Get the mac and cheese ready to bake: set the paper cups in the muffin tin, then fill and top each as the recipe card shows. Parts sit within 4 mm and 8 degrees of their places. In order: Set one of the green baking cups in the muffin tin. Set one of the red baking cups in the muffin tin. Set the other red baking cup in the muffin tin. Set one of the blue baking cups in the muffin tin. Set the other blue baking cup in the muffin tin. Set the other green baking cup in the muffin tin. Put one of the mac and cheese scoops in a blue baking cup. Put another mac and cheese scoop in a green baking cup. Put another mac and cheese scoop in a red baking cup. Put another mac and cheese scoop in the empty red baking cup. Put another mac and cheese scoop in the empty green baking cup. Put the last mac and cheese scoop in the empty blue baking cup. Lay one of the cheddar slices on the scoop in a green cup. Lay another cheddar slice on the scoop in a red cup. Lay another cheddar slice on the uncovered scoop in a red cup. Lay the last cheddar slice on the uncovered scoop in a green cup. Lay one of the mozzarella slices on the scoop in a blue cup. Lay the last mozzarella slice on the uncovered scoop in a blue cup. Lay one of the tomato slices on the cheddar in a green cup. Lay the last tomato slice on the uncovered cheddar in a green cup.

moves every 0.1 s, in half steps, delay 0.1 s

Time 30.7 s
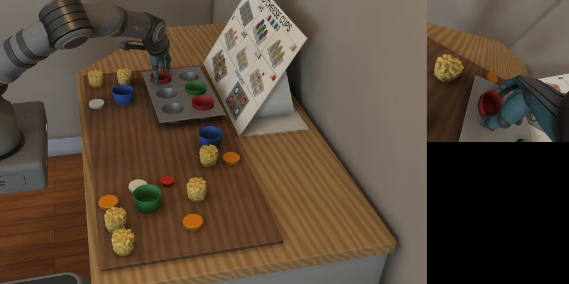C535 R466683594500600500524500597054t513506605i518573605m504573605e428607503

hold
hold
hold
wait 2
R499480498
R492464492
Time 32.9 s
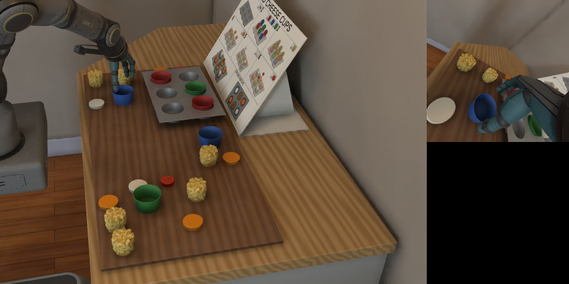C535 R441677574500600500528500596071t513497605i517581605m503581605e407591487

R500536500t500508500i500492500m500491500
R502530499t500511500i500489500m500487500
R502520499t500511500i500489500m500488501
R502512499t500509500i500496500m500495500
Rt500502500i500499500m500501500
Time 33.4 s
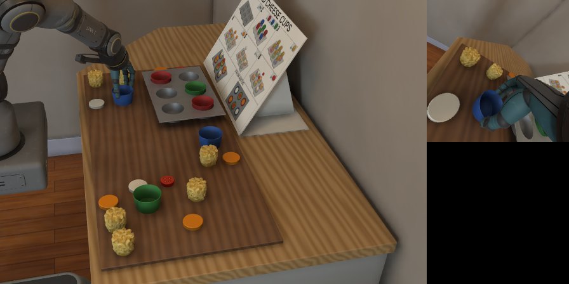C535 R442683574500600500528500596053t513505605i517571605m503570606e409592489

Rt500504500i500499500m500500499
Ri500498500
Rt500504500i500497500m500498500
hold
Rt500504500i500496500m500498500
hold
R500496500t500505500
R502480501
R508462502500502500500
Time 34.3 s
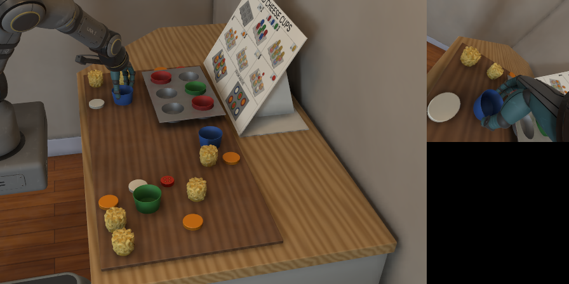C535 R441684574500600500528500596051t513507605i518571605m503570605e410592490

R531444516500506500500
R558438532500510500500
R584450549500512500500
R599468555500514500500
R606484559500516500500
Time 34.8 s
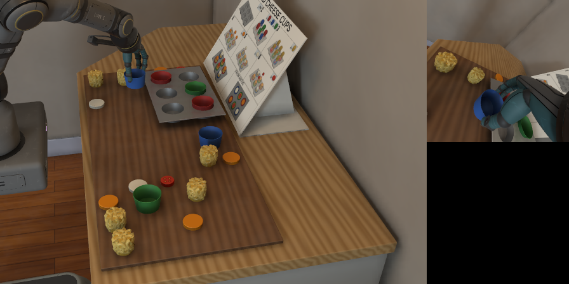C535 R450673578500600500533501595051t512507605i518571605m503570605e410592491

R608492560501516498500
R604498559502516499500
R597502555502514499500
R585506547501512498500e546550552
R572510540501510498500
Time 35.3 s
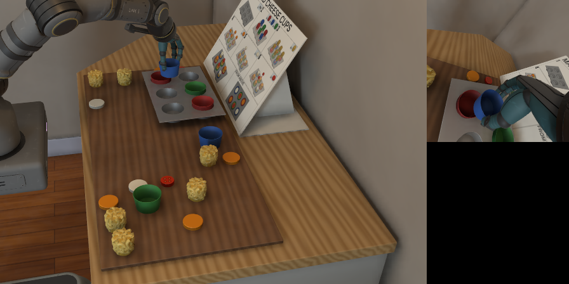C535 R473671591499600500543500590051t512507605i518571605m503570605e423600505

R558514530
R546518522
R529518514
R516516508
R507510504
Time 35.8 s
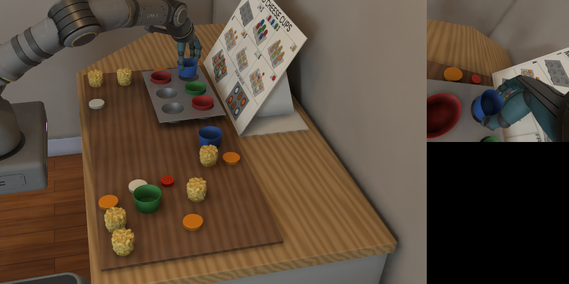C535 R485675599499600500547500588051t512507605i518571605m503570605e430610513

Rt501504500m500498500
hold
hold
R501514498
R501528498
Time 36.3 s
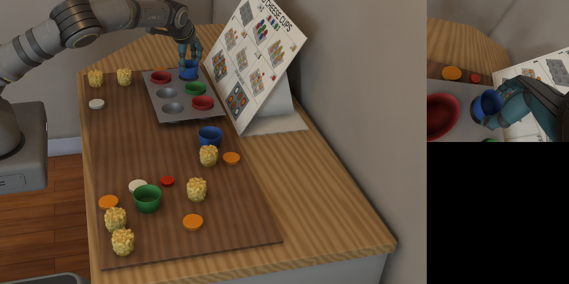C535 R486676599500600500547500588051t513507605i518571605m503570605e430611514

R501534498
R499530498
R499520498t500501500i500499500m500499500
R501512498t500499500i500501500m500501500
R500506500t500499500i500502500m500502500
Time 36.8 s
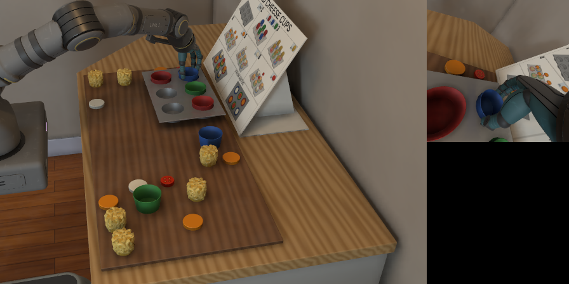C535 R486682599500600500547500588051t513507605i518571605m503570605e431613514

Rt500498500i500502500m500503500
Rt500497500i500503500m500503500
R501498498t500494500i500506500m500507500
hold
Rt500497500
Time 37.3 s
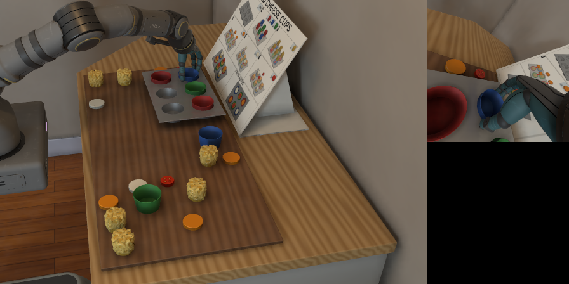C535 R486683599500600500547500588062t513502605i518576606m503576605e431613514

hold
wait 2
R501482496
R502464486500502500500
R509458451500506500500
R516464415500512500500t500498500i500503500m500503500
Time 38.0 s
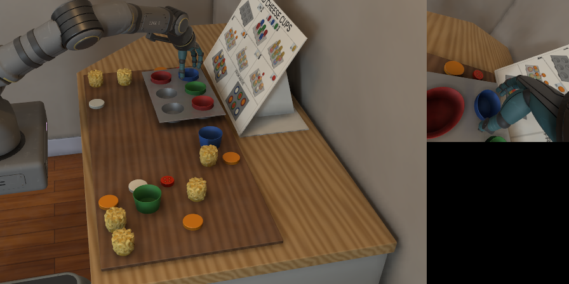C535 R486680598500600500547500588066t513500605i518578605m503578605e431612514

R523476388500518500500
R525486381500522500500t500498500
R524494376498524499500
R524498376499526502500e471476437
R524498376499526502500e471480438
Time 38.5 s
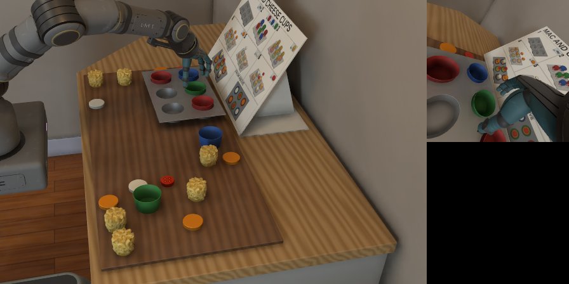C535 R491675573501600500560500580071t513498605i518581605m503581605e425603500

R524500376499526502500e471484445
R524500376498526499500e470484451
R526500379498526499500
R524498384500522500500
R522500392499520502500
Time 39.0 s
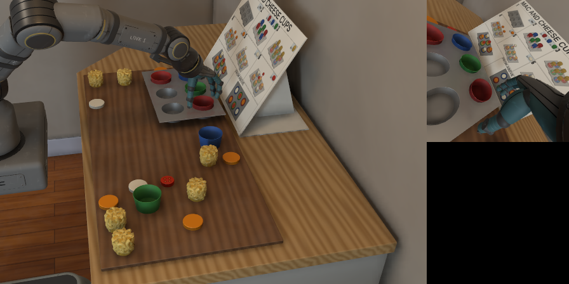C535 R497675546500600500575500566071t513498605i518581605m503581605e418600488

R519502406499514502500
R518504418500512500500
R514504433
R512506447
R508508463
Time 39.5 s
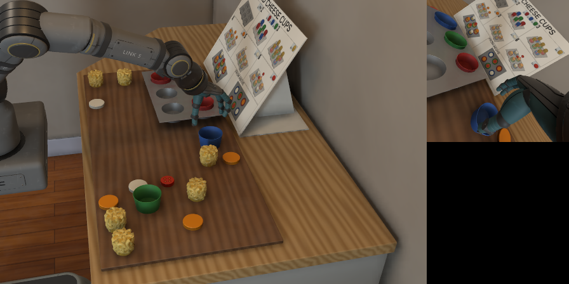C535 R501676527500600501581500559071t513498605i518581605m503581605e415600479

R506508477
R503504488
R502502494
hold
hold
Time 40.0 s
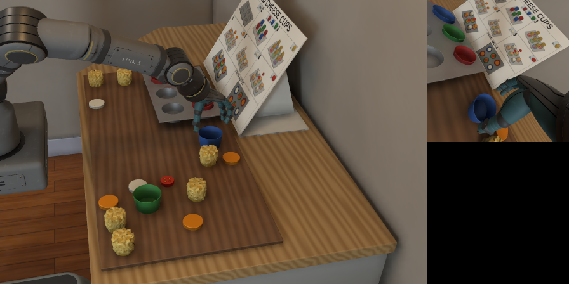C535 R501677523500600500581500559071t513498605i518581605m503581605e415602477

hold
hold
hold
R499500502
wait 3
R500516500
R500530500t500502500i500498500m500497500
